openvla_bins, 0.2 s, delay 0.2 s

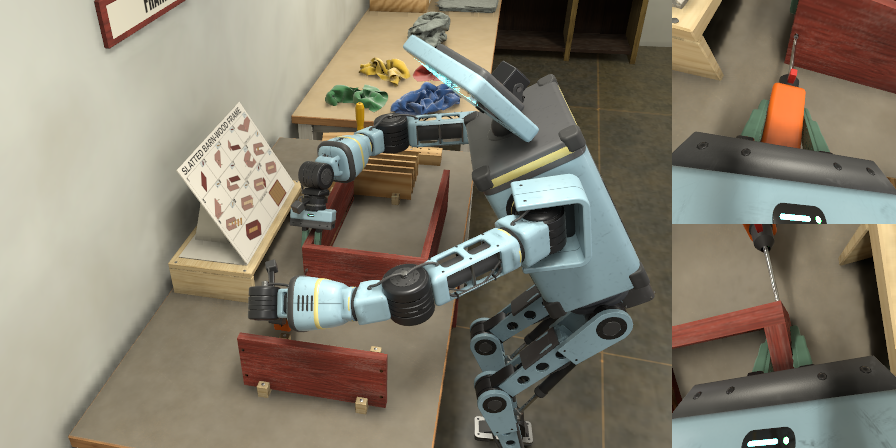R -67 79 1751, -7 98 16, -97 -11 23, 19. L -110 196 1614, 20 13 97, 97 10 -21, 42. Base. Camera 1117, -3 -84 -55

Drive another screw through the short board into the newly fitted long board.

128 128 128 128 128 128 2 128 128 128 128 128 128 74 128 128 128
